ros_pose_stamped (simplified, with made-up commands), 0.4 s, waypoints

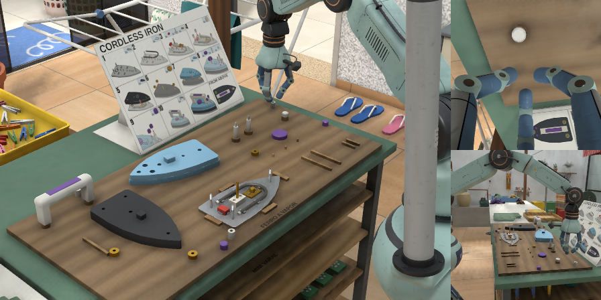R 573 -242 77, 0 0 -100, 65 76 0, 23, tips 0 -20 147, 16 10 147, -17 10 147. Base. Camera -464 1162 912, 56 -66 -50, -76 -65 0
pose: {position: {x: 0.5726, y: -0.2417, z: 0.0768}, orientation: {x: -0.344, y: -0.939, z: -0.001, w: 0.002}}
gripper: {position: 0.0228}
thumb: {thumb_x: 0.0000, thumb_y: -0.0198, thumb_z: 0.1469}
index: {index_x: 0.0164, index_y: 0.0095, index_z: 0.1466}
middle: {middle_x: -0.0169, middle_y: 0.0095, middle_z: 0.1465}
base: {forward: 0.0000, left: 0.0000, turn_left: 0.000}

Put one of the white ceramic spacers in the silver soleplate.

pose: {position: {x: 0.5961, y: -0.2795, z: 0.0637}, orientation: {x: -0.351, y: -0.936, z: 0.002, w: 0.001}}
gripper: {position: 0.0230}
index: {index_x: 0.0166, index_y: 0.0097, index_z: 0.1467}
middle: {middle_x: -0.0163, middle_y: 0.0093, middle_z: 0.1465}
